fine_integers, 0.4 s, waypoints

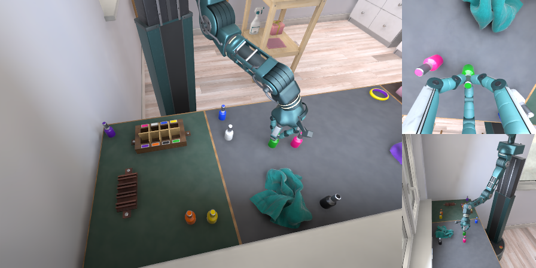R 537 41 70, 0 0 -100, -76 -65 0, 11, tips 0 -16 152, 11 6 152, -11 7 152. Base. Camera 689 -418 622, -47 36 -80, 61 79 -1
53691,4057,7020,28464,-13214,5,1074,0,-1576,15191,1056,610,15204,-1130,653,15201,0,0,0

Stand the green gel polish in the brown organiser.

53713,4060,7393,28467,-13214,9,2070,0,924,13591,-2061,-1242,12585,1988,-1200,12582,2,0,1
